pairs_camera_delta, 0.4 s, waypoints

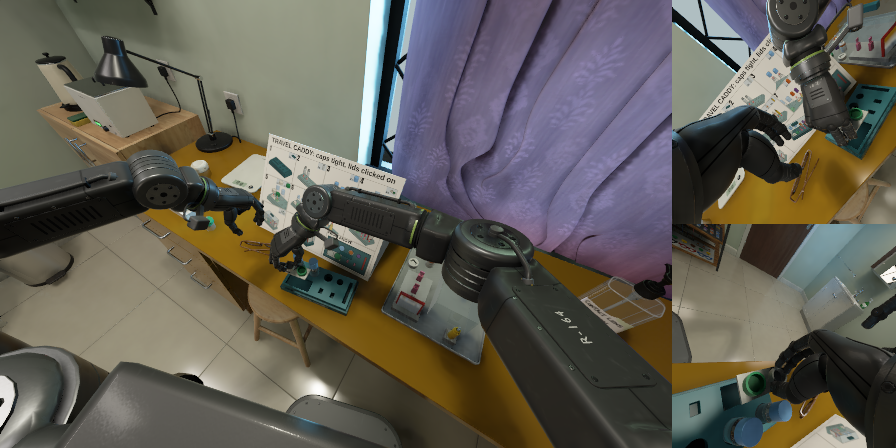R -114 100 591, -1 67 75, -95 22 -21, 17, tips 12 25 104, 20 54 105, 5 54 105, -9 35 47, -18 35 43. L -196 3 537, 0 66 75, -69 54 -48, 33, tips 12 -16 105, 20 -62 105, 5 -62 106, -8 -34 55, -18 -32 50. Base. Head 14 49. Camera 1371, 0 -66 -75

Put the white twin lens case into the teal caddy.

R: position x=+0 y=+33 z=+37 rotation rx=-0.2 ry=-0.7 rz=-0.4 grip=-15 thumb thumb_x=+1 thumb_y=+17 thumb_z=-6 index index_x=-2 index_y=-9 index_z=-3 middle middle_x=+0 middle_y=-8 middle_z=-3 ring ring_x=+0 ring_y=+0 ring_z=+0 little little_x=+0 little_y=+0 little_z=+0 | L: position x=+0 y=+0 z=+0 grip=-1 thumb thumb_x=+0 thumb_y=+0 thumb_z=+0 index index_x=+0 index_y=-1 index_z=+0 ring ring_x=+0 ring_y=+0 ring_z=+0 little little_x=+0 little_y=+0 little_z=+0 | base forward=+0 left=+0 turn_left=+0.0 | head pan=-0.2 tilt=+0.0
